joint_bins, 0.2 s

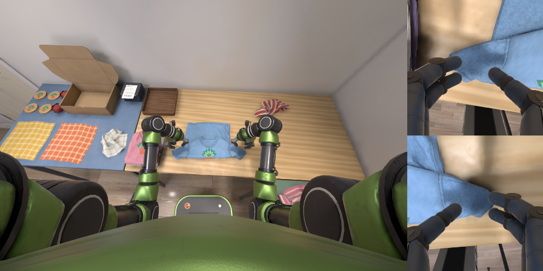R joints 9 -4 112 42 -107 98, 431 -207 78, 0 0 -100, -7 -100 0, 32, tips 0 -25 145, 12 24 147, -12 24 146. L joints -2 -5 113 40 -100 106, 431 140 78, 0 0 -100, 7 -100 0, 32, tips 0 25 146, 12 -24 147, -12 -24 147. Torso joints 667. Base. Head 0 63. Camera 96 0 852, 45 0 -89, 0 -100 0

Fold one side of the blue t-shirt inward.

118 136 119 128 122 119 65 128 128 128 128 128 128 128 128 128 121 137 118 130 120 117 66 128 128 128 128 128 128 128 128 128 128 128 128 128 128 128
